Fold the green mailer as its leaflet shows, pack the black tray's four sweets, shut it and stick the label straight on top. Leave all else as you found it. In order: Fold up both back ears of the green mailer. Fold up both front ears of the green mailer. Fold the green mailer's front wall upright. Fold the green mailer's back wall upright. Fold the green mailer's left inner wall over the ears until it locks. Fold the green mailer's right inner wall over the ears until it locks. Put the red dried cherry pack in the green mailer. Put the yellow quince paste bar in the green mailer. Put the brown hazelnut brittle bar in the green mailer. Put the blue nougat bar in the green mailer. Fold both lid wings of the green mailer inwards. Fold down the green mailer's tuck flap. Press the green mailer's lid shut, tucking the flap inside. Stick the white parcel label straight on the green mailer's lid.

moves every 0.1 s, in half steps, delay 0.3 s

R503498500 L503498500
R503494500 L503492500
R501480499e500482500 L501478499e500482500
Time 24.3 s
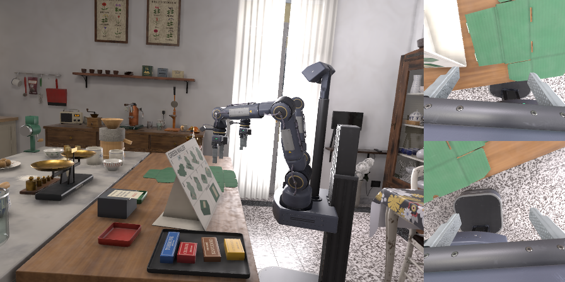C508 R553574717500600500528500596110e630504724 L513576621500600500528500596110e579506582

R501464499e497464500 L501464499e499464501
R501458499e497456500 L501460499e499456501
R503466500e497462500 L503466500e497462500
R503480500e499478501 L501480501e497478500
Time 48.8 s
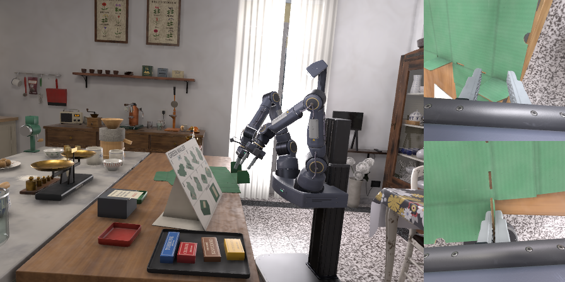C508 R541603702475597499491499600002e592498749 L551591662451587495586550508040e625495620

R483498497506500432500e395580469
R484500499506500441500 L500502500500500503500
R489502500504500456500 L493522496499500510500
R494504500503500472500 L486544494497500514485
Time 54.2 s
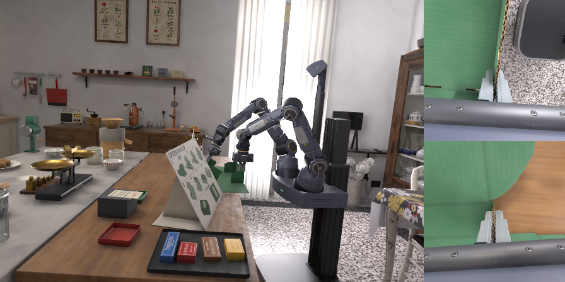C508 R497600698456589494485500599003e579505740 L548605663502600500599498515003e598506619

R544532501501498504500e518490476
R538534501501498507500
R535540501500498506500
R528542500500498506500
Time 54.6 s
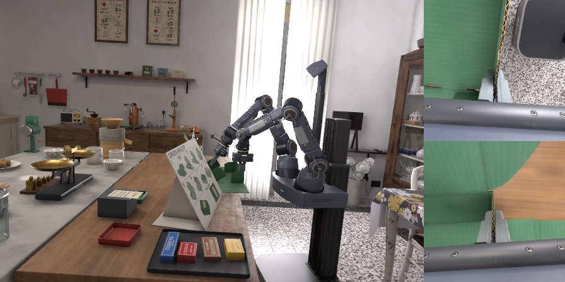C508 R505601699448585492485500599003e586501738 L548605663501600500599499515003e598507619

R518538499501498507500
R511530497500498506500
hold
hold
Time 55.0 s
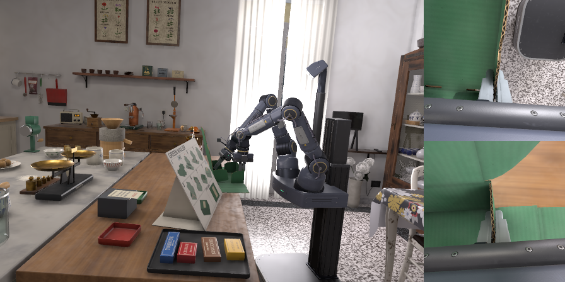C508 R511607700442581491485500599003e592500724 L548605663501600500599499515003e598507619

hold
hold
R503508500500500500509
hold
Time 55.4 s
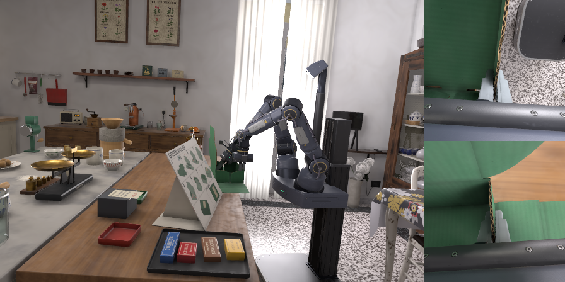C508 R511608699440579490484500599003e594501717 L548605663501600500599499515003e598507619

hold
R501508501
hold
hold
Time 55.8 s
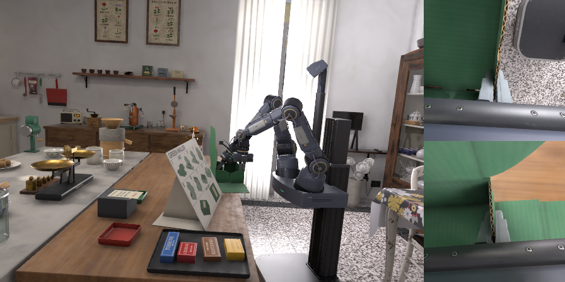C508 R511609699439579490484500599002e594501716 L548605663501600500599499515003e598507619

R500506500
hold
hold
R500504500500500503490 L496502501499498504519
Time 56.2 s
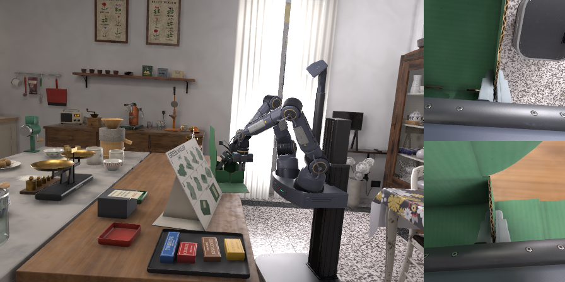C508 R512609700440580490484500599003e593500718 L548605663502600500599498515003e598507619

hold
hold
hold
L499502501500498503500
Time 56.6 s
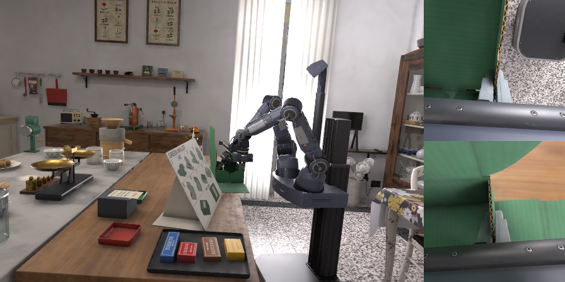C508 R512609700440580490484500599003e593500718 L548605663502600500599499515003e598507619

hold
L503482500
L507452499499506501500
L511428492501494501500
